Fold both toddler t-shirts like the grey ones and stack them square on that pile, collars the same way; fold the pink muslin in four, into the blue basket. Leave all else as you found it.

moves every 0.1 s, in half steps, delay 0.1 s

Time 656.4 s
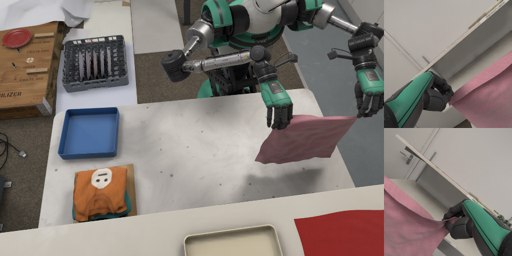C558 R575692369514588455526453415000t514551620i525554625m504556625r488551622l472553609e491700439 L642690381505588453492547588000t515447619i523445625m504445624r488448622l472446609e686700483

hold
hold
hold
hold
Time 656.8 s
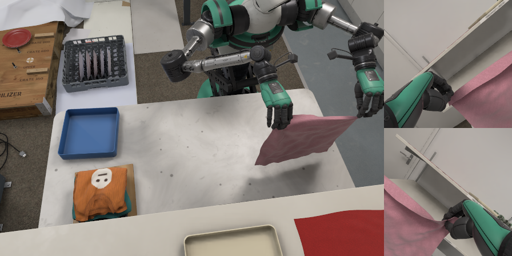C558 R575692369514588455526453415000t514551620i525554625m504556625r488551622l472553609e491700439 L642690381505588453492547588000t515447619i523445625m504445624r488448622l472446609e686700483

hold
hold
hold
hold
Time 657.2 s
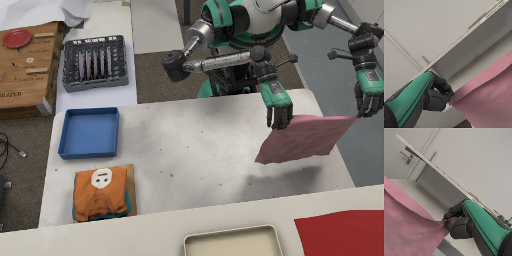C558 R575692369514588455526453415000t514551620i525554625m504556625r488551622l472553609e491700439 L642690381505588453492547588000t515447619i523445625m504445624r488448622l472446609e686700483

hold
hold
hold
hold
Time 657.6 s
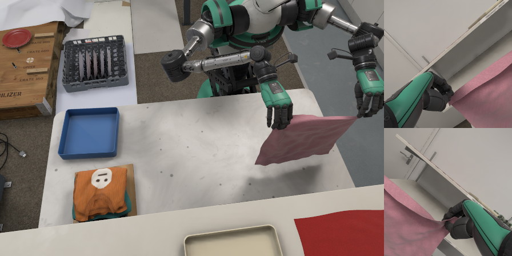C558 R575692369514588455526453415000t514551620i525554625m504556625r488551622l472553609e491700439 L642690381505588453492547588000t515447619i523445625m504445624r488448622l472446609e686700483

hold
hold
hold
hold
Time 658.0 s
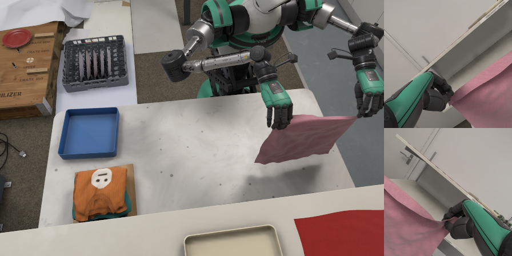C558 R575692369514588455526453415000t514551620i525554625m504556625r488551622l472553609e491700439 L642690381505588453492547588000t515447619i523445625m504445624r488448622l472446609e686700483

hold
hold
hold
hold
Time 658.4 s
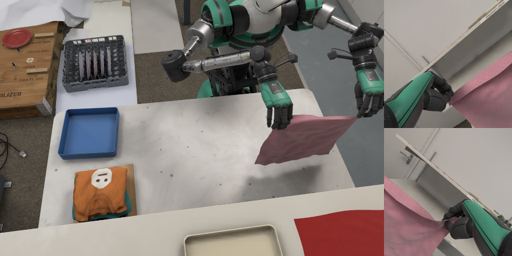C558 R575692369514588455526453415000t514551620i525554625m504556625r488551622l472553609e491700439 L642690381505588453492547588000t515447619i523445625m504445624r488448622l472446609e686700483

hold
B499499492
B498498478
B496496463
B494494449
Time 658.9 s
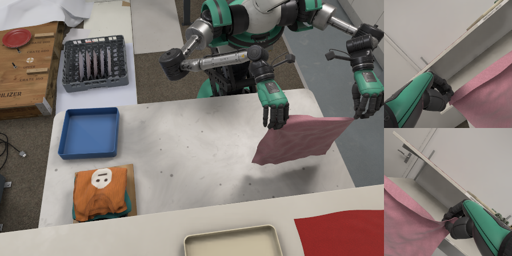C558 R570692369512588455523453415000t514551620i525554625m504556625r488551622l472553609e488700441 L637690379503588453495547588000t515447619i523445625m504445624r488448622l472446609e683700480

B492493439
B492492433
B492492432
B493493435
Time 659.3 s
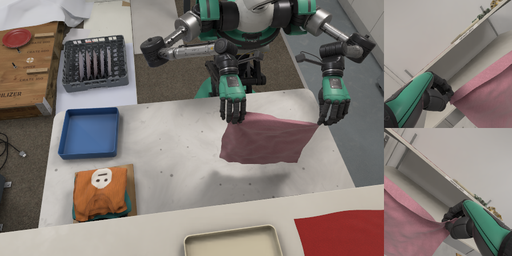C558 R536692375504588454508453412000t514551620i525554625m504556625r488551622l472553609e468700460 L603690373495588453510547588000t515447619i523445625m504445624r488448622l472446609e668700464

B493494443
R503498501498500501500 B495495455
B497496469
B499498485
